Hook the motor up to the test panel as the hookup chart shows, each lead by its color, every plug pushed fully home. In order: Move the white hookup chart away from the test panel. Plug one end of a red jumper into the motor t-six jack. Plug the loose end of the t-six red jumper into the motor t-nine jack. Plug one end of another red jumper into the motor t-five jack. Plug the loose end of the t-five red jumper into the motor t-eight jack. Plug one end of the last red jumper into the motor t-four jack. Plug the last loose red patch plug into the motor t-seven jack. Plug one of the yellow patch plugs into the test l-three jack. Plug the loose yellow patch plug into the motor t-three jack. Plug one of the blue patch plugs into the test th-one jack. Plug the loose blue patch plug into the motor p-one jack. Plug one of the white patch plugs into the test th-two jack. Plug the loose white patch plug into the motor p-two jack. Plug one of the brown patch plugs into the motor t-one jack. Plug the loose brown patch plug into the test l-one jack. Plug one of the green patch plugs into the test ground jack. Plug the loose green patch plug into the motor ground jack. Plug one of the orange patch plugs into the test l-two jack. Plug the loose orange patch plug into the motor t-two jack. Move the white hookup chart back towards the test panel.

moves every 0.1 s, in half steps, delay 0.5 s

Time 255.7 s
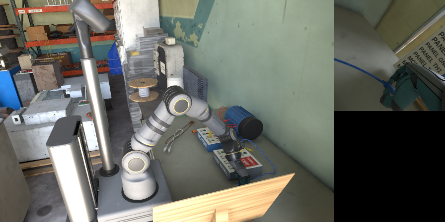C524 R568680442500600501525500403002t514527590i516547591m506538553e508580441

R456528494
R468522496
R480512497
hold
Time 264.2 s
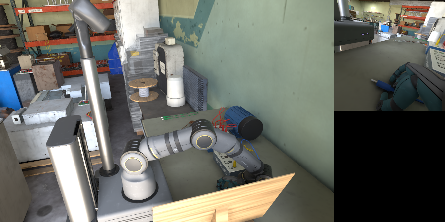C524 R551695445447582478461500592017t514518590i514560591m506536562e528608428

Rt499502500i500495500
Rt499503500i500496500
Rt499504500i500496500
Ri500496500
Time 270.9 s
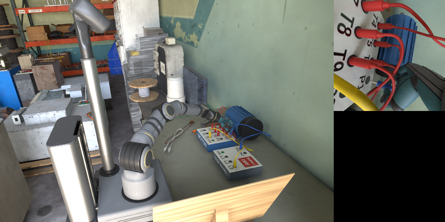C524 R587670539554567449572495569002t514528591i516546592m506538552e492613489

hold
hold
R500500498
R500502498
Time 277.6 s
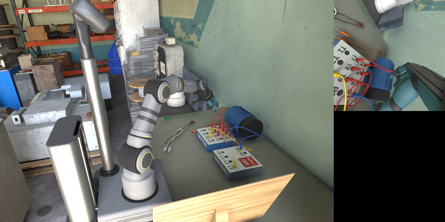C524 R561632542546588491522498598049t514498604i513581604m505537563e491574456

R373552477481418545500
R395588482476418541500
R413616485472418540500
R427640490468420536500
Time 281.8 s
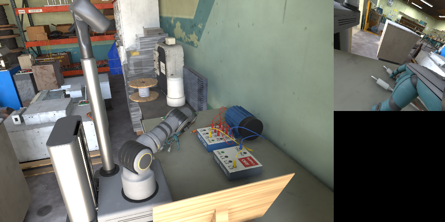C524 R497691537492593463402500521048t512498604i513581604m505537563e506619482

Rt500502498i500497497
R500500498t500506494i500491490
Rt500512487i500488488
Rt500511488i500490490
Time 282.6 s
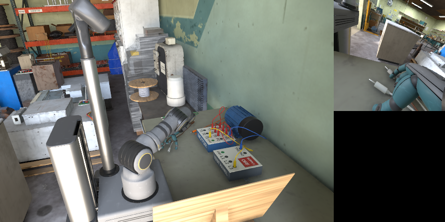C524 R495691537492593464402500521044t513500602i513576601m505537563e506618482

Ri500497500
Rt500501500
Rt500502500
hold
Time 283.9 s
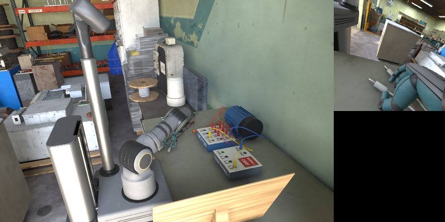C524 R495691537492593464402500521013t514521590i514557591m505536562e506619482

R500514494
hold
hold
hold
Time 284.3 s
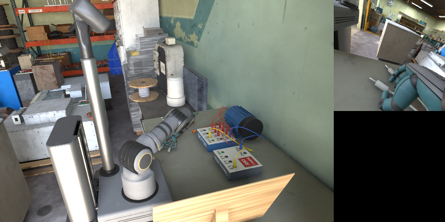C524 R495693537492593464402500521013t514521590i514558592m505536562e506619482

Rt501505500i501495500
hold
Ri500495500
Ri500495500
R500502498i500495500
Rt499502501
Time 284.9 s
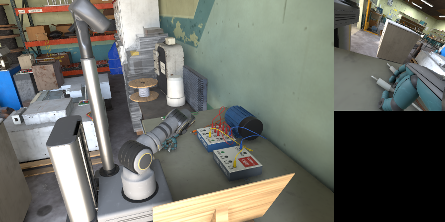C524 R495695536492593464402500521013t514521590i515557591m505536562e506620482

Rt499503500i500495500
hold
Rt499500499i500499499
Rt500504498i501496497m500500498
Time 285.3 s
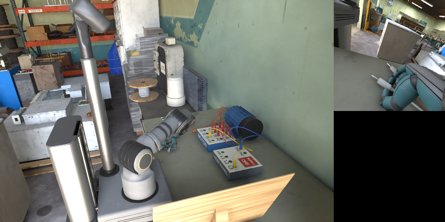C524 R495695536492593464402500521005t515525590i515551591m505536562e506620482

Rt501507497i502493496m500500497
Rt501508497
Rt501508497i501492496m500500497
Rt500509497m500500497
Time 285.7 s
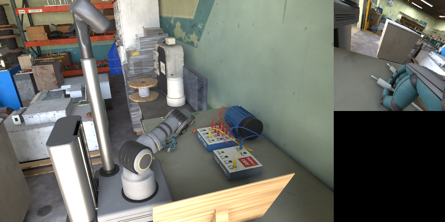C524 R495695536492593464402500521003t515526590i515548592m505536562e506620482

hold
Rm500500497
Rt501508497
hold
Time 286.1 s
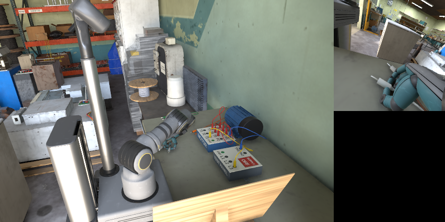C524 R495695536492593464402500521001t515527589i517547591m505536559e506620482

Rm500500498
R502496498t502514494i503487493m500501499
R502488498t502521488i504482487m500501499
R504472494t503521487i505481486m500501499
R505452488502502500500t502518490i504483489
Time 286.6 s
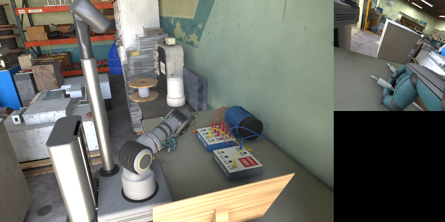C524 R495695536492593464402500521001t515528589i516547591m505536555e506620482

R517434473508506498500t502513493i503487492m500501498
R531420450516514497500t501509496i502490495
R548412421526524495500
R564410392534532492500t501511495i502489494
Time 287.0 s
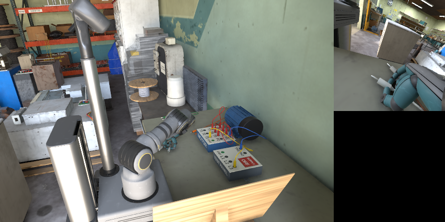C524 R495694536492593464402500521000t515529589i516547591m505537554e506619482

R575410370539538488500t502514493i503487491e502344328
R582412357541542486500t502516492i503485490
R584416353541544482500t503518490i503483487
R588416355539544480500t503519488i504481486
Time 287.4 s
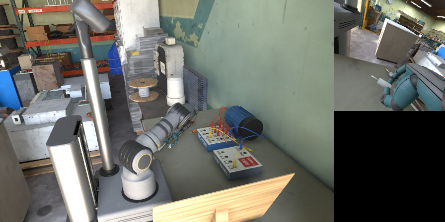C524 R499683531492595470404500526002t515528590i515547592m505538552e511606473

R592416359539544476500t504521487i505480484m500500501
R599416364537544474500
R603416370536544472500
R605416374534544472500i505480485
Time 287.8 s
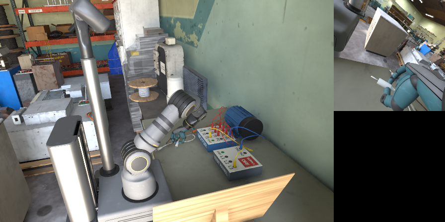C524 R511670512495600493411498545001t514529590i516547591m505538552e509583446

R607414378534544468500
R607412380532544466500
R608412382532544464500
R610412382530546462500
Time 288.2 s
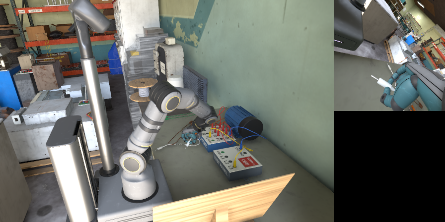C524 R525657493508599513424498564001t515529590i516547591m505538553e492570430

R610412382528546460500
R610412382524546459500
R604416388520544459500
R598422394518542459500
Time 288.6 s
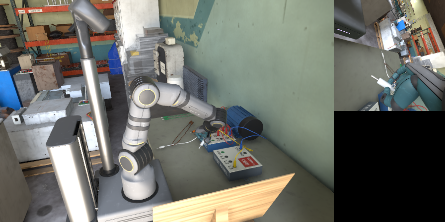C524 R541644475529592526440497580001t515529590i516547591m505538553e478565430

R583434411514536465500
R566448430510528471500
R543464453507520482500
Rt504520488i505481486
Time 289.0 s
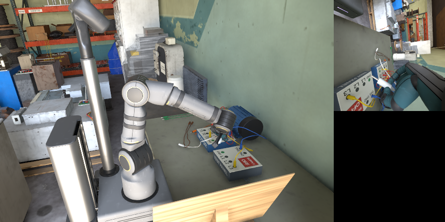C524 R558631458553580528459495591001t515529590i516547591m505538553e474565430

Rt503516492i503485490m500500499
Rt503511495i503488493
Rt502510496i502490494
R502500498
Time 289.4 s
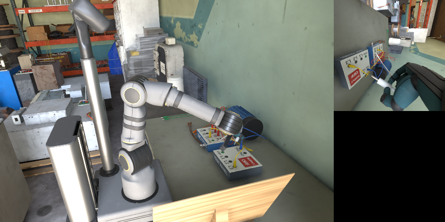C524 R570621446569569522474495596001t515529590i516547591m505538553e475565429

hold
hold
hold
hold
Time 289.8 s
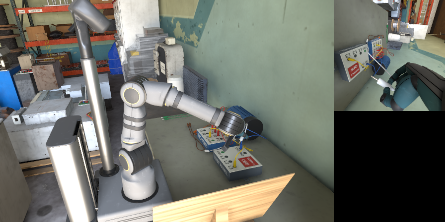C524 R571620444571567521477495597002t515528590i515547592m505538552e474565429

hold
hold
R500486502498498504500
R498470506497498510500
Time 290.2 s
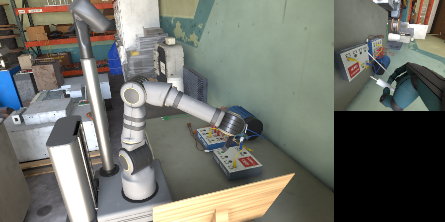C524 R571620444571567521477495597002t515528591i517547592m505538552e474565428

R487448517493496520500
R472432534492494531500
R447424557488490541500
R426426580486486545500
R407434599486482545500t503513493i502488492m500500501
R396442610486480545500t503515491i502486490
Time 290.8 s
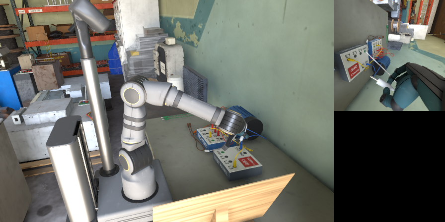C524 R571618444569569521476495597002t515528591i517547592m505538552e474565429

R388450616486476541500t503518490i503484489
R384454619484474539500t503519489i504483488
R383456621486470533500t503521487i505481485
R383456621486466531500t503521487e477504523
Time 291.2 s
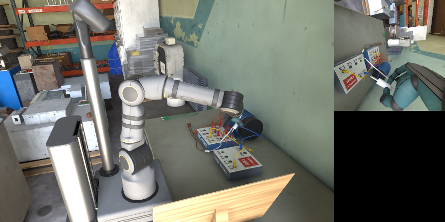C524 R563608453554582520472495596002t515528591i517547592m505538552e470564434

R383456621487462527500
R383454621487460523500i505480485
R386450617489456519500
R394442608489454515500
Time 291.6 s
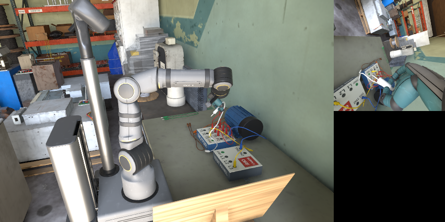C524 R546600470533593518462496592001t516529590i516547591m505538553e465564439

R411432589493452512500
R430426570494454508500
R454428545498464506500
R477438523500474504500
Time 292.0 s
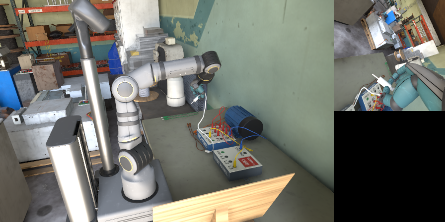C524 R528594489517597515446497584001t517529590i516547591m505538553e463565441

R493458510
R498476504500492502500t501517490i504483487m500500499
R502490500t500513494i503486491
Rt500509496i502490494
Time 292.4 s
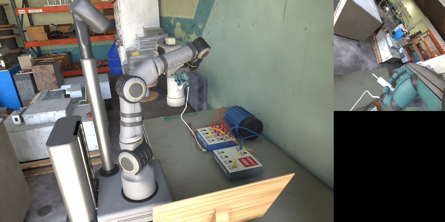C524 R513584502508599513427497569001t517529590i516547591m505538553e475565436

hold
hold
hold
hold
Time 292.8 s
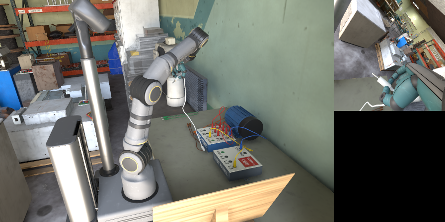C524 R511578505506599513422496562001t517529590i516547591m505538552e483566434

hold
hold
hold
hold
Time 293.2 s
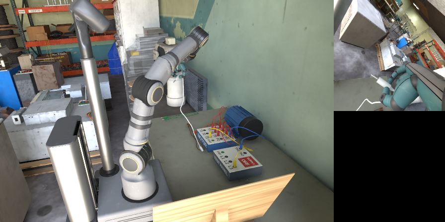C524 R511578505506599513422496562002t516528590i517547592m505538552e483566434

hold
hold
hold
hold
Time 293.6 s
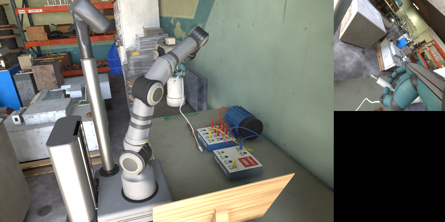C524 R511578505505599513422496562002t516528590i517547592m505538552e483566434

hold
hold
hold
hold
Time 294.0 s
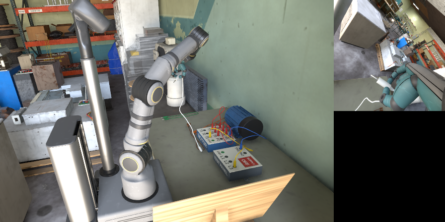C524 R511578505505599513422496562002t516528590i517547592m505538552e483566434

R500490500
R502480498
R504470498504500498500
R512470493510500493500
R521494489519500487500
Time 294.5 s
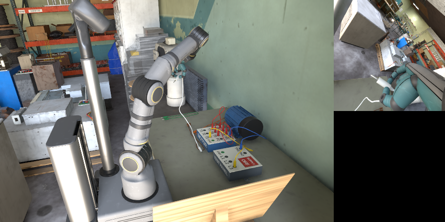C524 R511578505505599513422496562002t516528590i517547592m505538552e483566434

R533530482529500478500
R551580477538500470500
R567618472548502463500t502512494i501488491m500500501
R583642471552504461500t502515492i502485489
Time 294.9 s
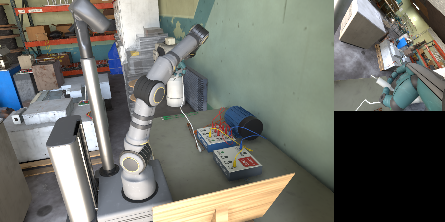C524 R512574505506599514421496562002t516528590i517547592m505538552e485567435

R592650467552504461500t503517491i503484488
R602648468546504465500t503519489i504482486
R611646476538502470500t503521487i505481485
R623640487531500476500t502522487
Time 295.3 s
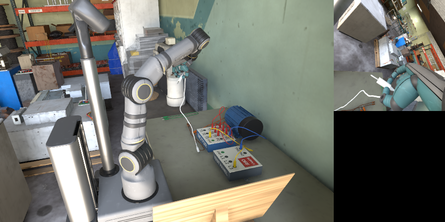C524 R517582503518594531420496560002t516528590i517547592m505538552e468565439

R632632497523500481500t502521487
R638624504517498485500
R645618510511498489500
R647616514
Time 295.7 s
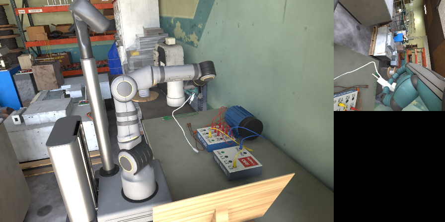C524 R533604499535578553421494561001t517529590i516546591m505538553e464565440

R651618514
R649620516
R649622516
R639620516
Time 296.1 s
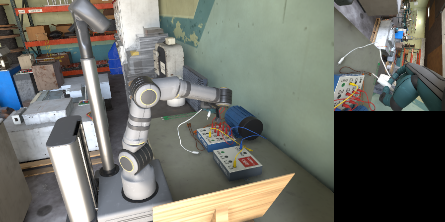C524 R553622499540568561420494559001t517529590i516547591m505538553e488568426

R627618517
R601612516
R575604518
R547594515
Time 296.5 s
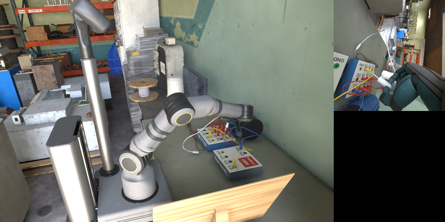C524 R575639501541567563419494559001t517529590i516547591m505538553e513584423

R527582515
R513564509
R506546506t501518490i504482487m500500499
R502528502t500513493i503486490
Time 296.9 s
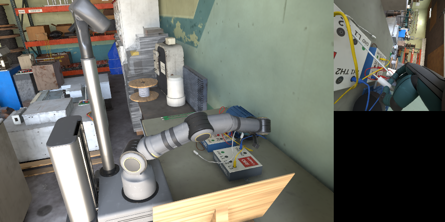C524 R592656503541567562419494559001t517529590i516547591m505538553e527604430

Rt499509496i502489494
hold
hold
hold
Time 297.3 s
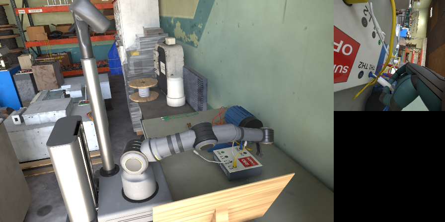C524 R596667505541567562419495559001t517529590i516547591m505538553e530614433

hold
hold
hold
R498498500
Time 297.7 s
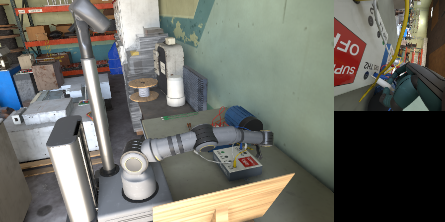C524 R596669505541567562419495559002t515528590i517547592m505538552e530615433

hold
Rt503511495m500500501
hold
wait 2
R500506500
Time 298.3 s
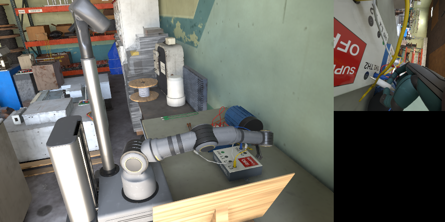C524 R596669505541567562420495559002t515528591i517547592m505538552e530615433

R500512500
R500512500
hold
hold
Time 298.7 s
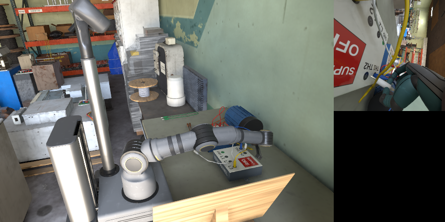C524 R596669505541567562420495559002t516528591i517547592m505538553e530614433

hold
hold
hold
R502502500
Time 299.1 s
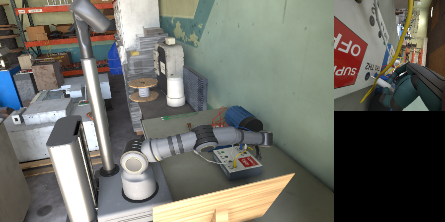C524 R596670505541567562420495559002t516528591i517547592m505538553e530615433

R504504500
R504506500
R502506500
R500506500
R500504498
R496504494
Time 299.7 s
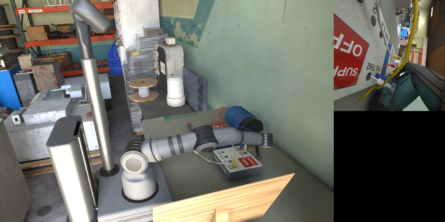C524 R596671505541567562420495559002t516528591i517547592m505538553e530616434

R493502488t500512494
R491500484
R489500483
R489500481t501513494i501488493
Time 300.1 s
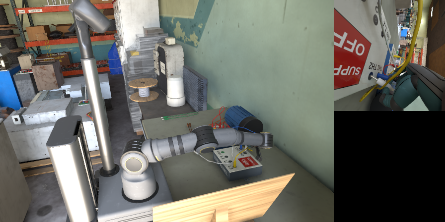C524 R596672506541567562420495559002t516528591i517547592m505538553e530617434

R489502481t503515492i502486491
Rt503517490i502484489
R495502490t504519488i503482487
Rt505521487i505481486
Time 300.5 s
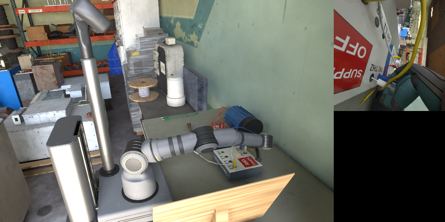C524 R595672504541567562420495559002t514528590i517547592m505538553e530615432

Rt505523485i505479484
hold
Ri505479483
hold
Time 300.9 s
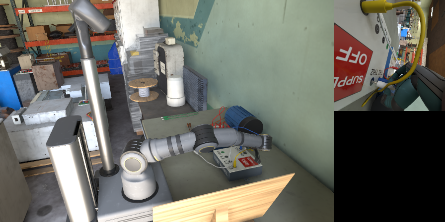C524 R594672502541567562420495559001t513528590i516547592m505538553e530613430

R500502496
R500506496
R500510496
R502518496
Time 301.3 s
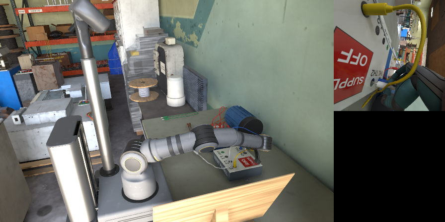C524 R594672502541567562419495559001t513528591i515547592m505538553e529613430

R502524496
R502530496
R502530496
R502534496
R504536498
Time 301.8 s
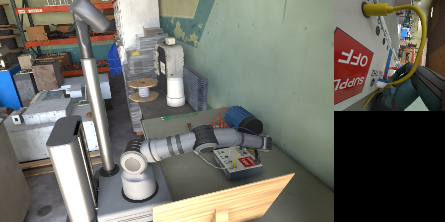C524 R593673502541567562419495559001t513529591i516547592m505538553e530613429

R504536498
hold
hold
R500518498
